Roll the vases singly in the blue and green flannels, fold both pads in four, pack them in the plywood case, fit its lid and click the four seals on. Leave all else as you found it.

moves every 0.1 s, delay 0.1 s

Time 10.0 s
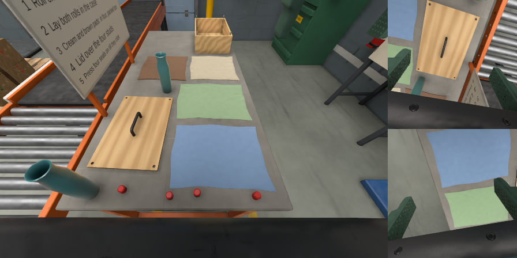C553 R545512300500600501400500499110e609494276 L439503307500600499400500500110e399469246 E500553

B491469501
B490467501
B490465500
B490464500
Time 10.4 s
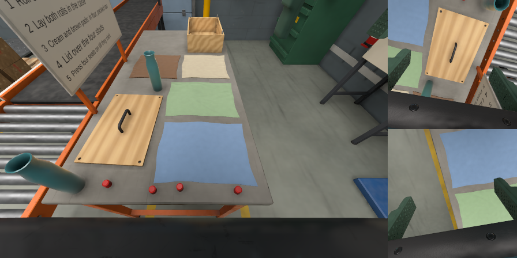C553 R545512300500600501400500499110e607494277 L439503307500600499400500500110e397469246 E500553

B489463500
B489462500
B489462500
B489462500
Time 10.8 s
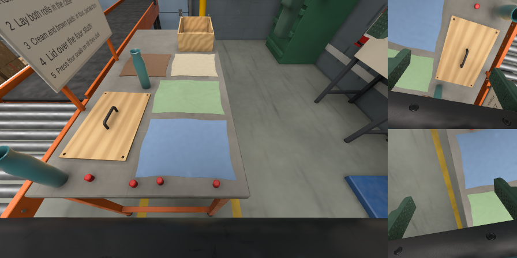C553 R545512300500600501400500499110e607494277 L439503307500600499400500500110e397469246 E500553

B489462500
B489463501
B490465501
B490466500
